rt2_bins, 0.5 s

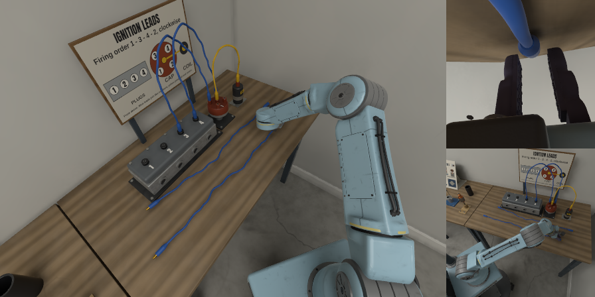R 696 -154 25, 38 -61 -70, 85 53 0, 23. Base. Camera 123 258 711, 60 -13 -79, -29 -95 -6

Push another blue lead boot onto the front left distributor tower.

0 128 128 122 128 128 128 174 128 128 128
